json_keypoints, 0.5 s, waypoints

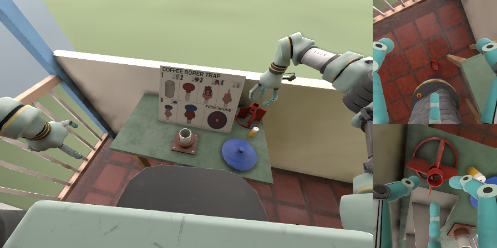R 622 -323 964, 0 0 -100, -92 39 0, 51, tips 0 -34 147, 29 17 146, -29 16 146. L 302 493 962, 21 35 -91, 98 -7 20, 133, tips 0 75 146, 65 -37 147, -65 -37 147. Base. Camera 100 7 1398, 61 5 -79, 8 -100 0
{"right": {"points": [622.5, -322.4, 1083.5, 655.0, -336.4, 963.4, 589.4, -308.6, 963.6], "thumb": [0.0, -33.8, 146.7], "index": [29.1, 17.0, 146.2], "middle": [-29.0, 16.4, 146.2]}, "left": {"points": [276.2, 451.8, 1071.8, 376.7, 488.4, 977.7, 226.7, 498.6, 946.7], "thumb": [0.0, 74.8, 146.4], "index": [64.7, -37.2, 147.1], "middle": [-64.7, -37.4, 146.8]}, "base": [0.0, 0.0, 0.000]}

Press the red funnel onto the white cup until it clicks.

{"right": {"points": [622.5, -322.3, 1083.5, 655.2, -336.4, 963.4, 589.1, -308.3, 963.6], "thumb": [0.0, -34.5, 146.1], "index": [29.4, 17.3, 146.3], "middle": [-29.3, 16.5, 146.3]}, "left": {"points": [231.9, 577.1, 1056.4, 335.8, 624.5, 971.4, 187.3, 633.0, 933.2], "index": [65.0, -37.5, 147.0], "middle": [-65.1, -37.9, 146.8]}, "base": [-0.1, 0.0, 0.000]}
